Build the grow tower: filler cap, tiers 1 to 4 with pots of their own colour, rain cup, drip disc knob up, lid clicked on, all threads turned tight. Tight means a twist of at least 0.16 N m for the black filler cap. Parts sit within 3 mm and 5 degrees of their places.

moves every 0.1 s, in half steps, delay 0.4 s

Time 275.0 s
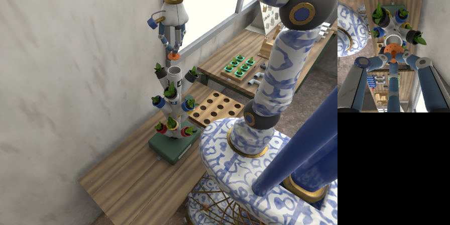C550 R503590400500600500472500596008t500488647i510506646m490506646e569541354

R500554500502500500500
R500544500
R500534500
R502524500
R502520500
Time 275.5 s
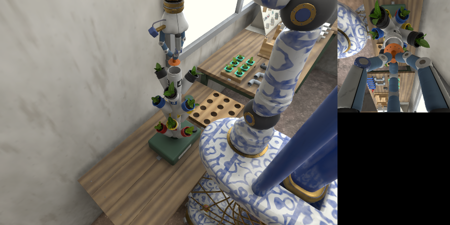C550 R503598400500600500473500596008t500488647i510506646m490506646e569541353

R500520500i488492493
R500522500
R500520500
R500514500
hold
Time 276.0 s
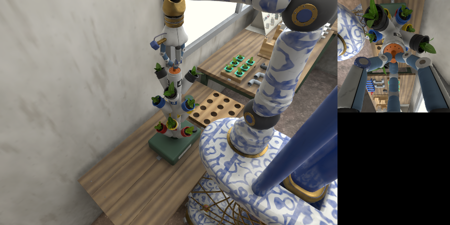C550 R504607400500600500473500596008t500488647i510506646m490506646e570541353

R500502500
hold
hold
Rt500508496i490494494m510494494
Rt500503499i497498498m504498498
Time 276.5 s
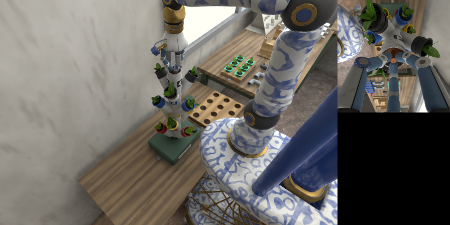C550 R503612400500600500473500596008t500488647i510506646m490506646e570541353

Rt500499500i501500500m499500500
Rt500499500i501501500m499501500
Rt500498500i501501500m499501500
Rt500498500i502501500m498501500
Rt500498500
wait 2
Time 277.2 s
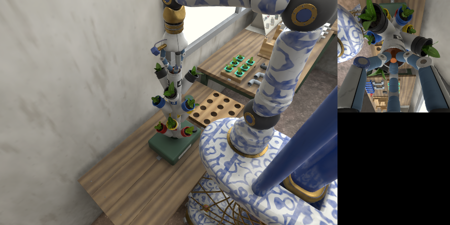C550 R503612400500600500473499596012t500485647i512507647m488507647e570541353

Rm499500500
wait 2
R500482500
R501464506t500498500i502501500m498501500
R508460523500502500500t500493500i507504500m493504500
R516464546500504500500t500487500i511507500m489507500
R525478577500506500500t500484499i515509500m486509500
R532496604500508500500t500483499i516509500m484509500
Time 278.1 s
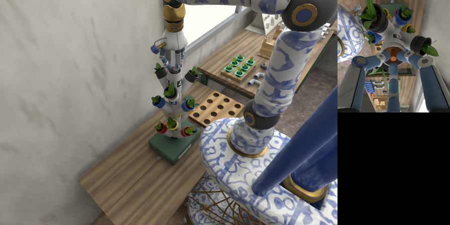C550 R503609400500600501473499596016t500484647i514508647m486508647e570541353

R535522614500508500500t500483500i516509500m484509500
R536544610500510498500t500487500i512507500m488507500
R533568598500510498500
R528588583502510500500
R523602571502508500500
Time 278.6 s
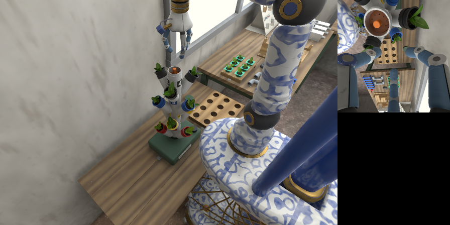C550 R510604419499600500478500597056t500463646i531518647m469518647e568542360

R520610560502508500500
R517614554502510500500m499500500
R517616550502510500500e492526564
R515616550502510500500
R515618550502508502500
